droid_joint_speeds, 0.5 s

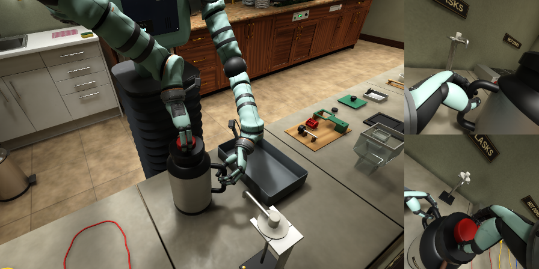R joints 106 33 -122 113 74 -74 156, 441 -95 1049, 1 0 -100, 95 -31 1, 45, tips 13 11 105, 18 69 105, 3 67 105. L joints 31 11 -33 52 115 -37 -6, 506 -24 920, -15 -89 -43, -99 17 0, 7, tips 14 -31 103, 18 -50 104, 4 -52 104. Torso joints 414. Base. Camera 875 -280 1453, -68 37 -63, 51 86 -5

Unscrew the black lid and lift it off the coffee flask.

[-0.15, 0.26, 0.04, 0.07, -0.61, 0.41, -0.69, 0.64, 0.000, 0.000, 0.000, 0.000, 0.000, 0.000, 0.000, 0.000, 0.000, 0.03, -0.03, 0.03, -0.07, 0.03, -0.03, -0.04, 0.87, -0.002, 0.012, 0.004, -0.001, -0.007, 0.003, 0.000, 0.000, 0.003, 0.001, 0.000, 0.000, 0.000]
